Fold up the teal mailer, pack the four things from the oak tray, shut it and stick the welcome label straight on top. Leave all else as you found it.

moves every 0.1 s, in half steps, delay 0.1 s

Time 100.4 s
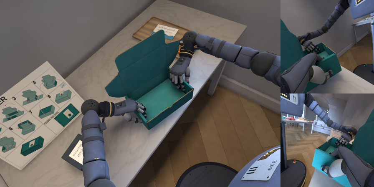C557 R527678365508585447431466436002t522536625i522555626m504551625r488548621l473550609e598645364 L477680329546587484418536456003t522459622i521440625m504442624r488441620l470440610e451644257

B501500493
Rt494528488i497483493 B502500484
B501500474
R505498497 B500500466
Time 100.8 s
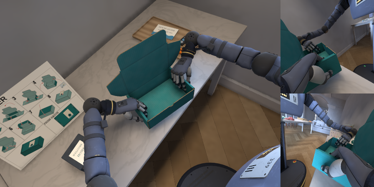C557 R530679368507584447429467438002t521536624i520555626m504551625r488548621l473550609e601645363 L478682333546587482417536458003t522459622i521440625m504442624r488441620l471440610e452644258

L505500503 B499500459
B500500452
L502500502 B500500445
B500500439
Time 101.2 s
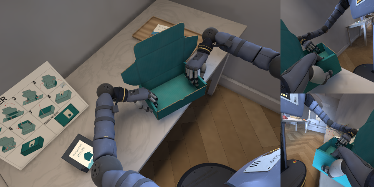C557 R546679372500584446422466447002t520536624i518555626m503552625r488549621l473550609e615645359 L491681345543587477412536469003t522459622i521440625m504442624r488441620l471440610e455644272

Rt495528487 B500500434
R502500498 B500500429
B500500425
B500500421
